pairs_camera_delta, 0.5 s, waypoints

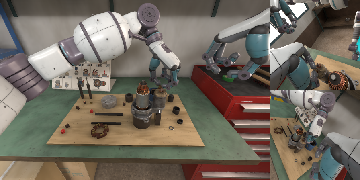R 248 -41 335, 0 85 52, -52 -44 73, 7, tips 24 39 134, 26 78 136, 9 54 93. L 105 -14 478, -6 85 52, -79 -36 50, 0, tips 24 -43 133, 27 -71 135, 9 -54 80. Base. Camera 435, 0 -86 -52

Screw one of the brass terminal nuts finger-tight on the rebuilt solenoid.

R: position x=+0 y=+0 z=+0 thumb thumb_x=+0 thumb_y=+0 thumb_z=+0 index index_x=+0 index_y=+0 index_z=+0 middle middle_x=+0 middle_y=+0 middle_z=+0 | L: position x=-2 y=+1 z=+2 rotation rx=+2.0 ry=-27.4 rz=-16.1 grip=+1 thumb thumb_x=+0 thumb_y=+1 thumb_z=+0 index index_x=+0 index_y=-2 index_z=+0 middle middle_x=+0 middle_y=+0 middle_z=+1 | base forward=+0 left=+0 turn_left=+0.0
